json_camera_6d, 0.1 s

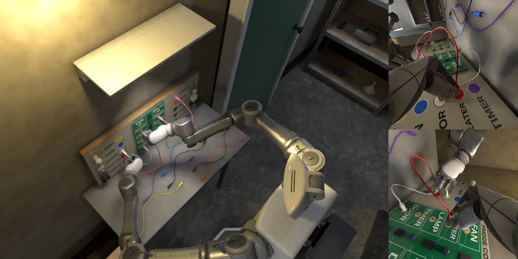R -247 26 1472, -68 -19 71, -65 62 -45, 1, tips 16 35 136, 18 57 136, 7 49 67, -11 47 60. L -341 155 1513, -62 -30 72, -74 54 -41, 0, tips 16 -38 135, 17 -59 136, 7 -48 68, -11 -47 60. Base. Camera 1492, 6 -55 -83
{"right": {"position": [-0.247, 0.026, 1.472], "rotation": [0.346, 0.764, 0.545, -0.645, 0.615, -0.453], "gripper": 0.001, "thumb": [0.016, 0.035, 0.136], "index": [0.018, 0.057, 0.136], "middle": [0.007, 0.049, 0.067], "ring": [-0.011, 0.047, 0.060]}, "left": {"position": [-0.341, 0.155, 1.513], "rotation": [0.264, 0.790, 0.554, -0.736, 0.536, -0.414], "gripper": 0.000, "thumb": [0.016, -0.038, 0.135], "index": [0.017, -0.059, 0.136], "middle": [0.007, -0.048, 0.068], "ring": [-0.011, -0.047, 0.060]}, "base": [0.000, 0.000, 0.000]}

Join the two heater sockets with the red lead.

{"right": {"position": [-0.249, 0.025, 1.473], "rotation": [0.346, 0.764, 0.545, -0.645, 0.615, -0.453], "gripper": 0.000, "thumb": [0.015, 0.052, 0.131], "index": [0.020, 0.046, 0.132], "middle": [0.007, 0.049, 0.067], "ring": [-0.011, 0.046, 0.060]}, "left": {"position": [-0.343, 0.153, 1.515], "rotation": [0.264, 0.789, 0.554, -0.735, 0.537, -0.414], "gripper": 0.000, "thumb": [0.019, -0.063, 0.126], "index": [0.022, -0.035, 0.126], "middle": [0.007, -0.048, 0.068], "ring": [-0.011, -0.047, 0.061]}, "base": [0.000, 0.000, 0.000]}
